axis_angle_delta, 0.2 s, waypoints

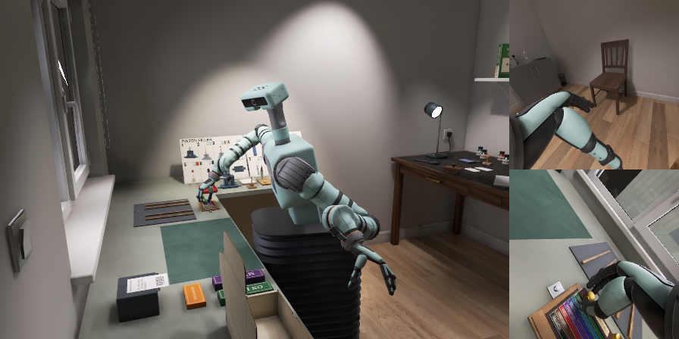R 406 -367 42, 6 1 -100, 88 47 6, 21, tips 13 23 104, 20 56 105, 5 57 105. L -48 627 117, 23 52 -82, 91 -42 -2, 81, tips 13 10 103, 18 -89 104, 3 -90 105. Base. Camera 316 1463 649, -9 -97 -24, -100 9 -2

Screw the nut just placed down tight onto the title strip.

right position: 0.2 -0.1 0.1; rotation: -0.03 -0.04 1.00 7.4; thumb: 0.0 -0.1 0.0; index: -0.1 0.0 0.0; middle: 0.0 0.1 0.0
left position: 0.0 0.0 -0.1; thumb: 0.0 0.0 0.0; index: 0.0 0.0 0.0; middle: 0.0 0.0 0.0
base: 0.0 0.0 0.0
